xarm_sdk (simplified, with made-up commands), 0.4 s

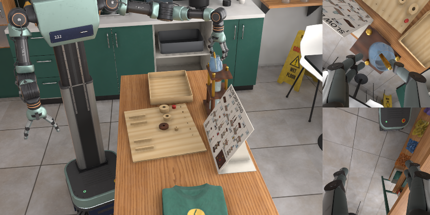R 458 -274 236, 0 0 -100, 0 100 0, 126, tips 0 -75 146, 12 74 147, -12 74 147. L 389 747 380, 4 2 -100, -94 -33 -4, 58, tips 0 39 147, 12 -38 149, -12 -34 149. Base. Camera 1920 -253 1230, -77 32 -55, 41 91 -4
right.set_servo_cartesian([458.3, -274.1, 235.9, -180.0, -0.1, 180.0])
right.set_gripper_position(850)
right.move_thumb(0.0, -74.9, 145.6)
right.move_index(11.5, 73.6, 146.7)
right.move_middle(-11.5, 73.6, 146.7)
left.set_servo_cartesian([389.0, 746.8, 379.6, -177.8, 0.2, -70.7])
left.set_gripper_position(389)
left.move_thumb(0.0, 38.6, 147.0)
left.move_index(11.5, -38.0, 148.8)
left.move_middle(-11.5, -34.5, 148.8)
base.move(0.0, 0.0, 0.0)

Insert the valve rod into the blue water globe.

right.set_servo_cartesian([458.1, -273.7, 236.1, -180.0, -0.2, 180.0])
left.set_servo_cartesian([388.5, 747.4, 396.9, -177.9, 0.2, -70.7])
left.set_gripper_position(630)
left.move_thumb(0.0, 58.8, 143.5)
left.move_index(11.5, -50.3, 146.4)
left.move_middle(-11.5, -50.8, 146.7)
base.move(0.2, 0.0, 0.0)
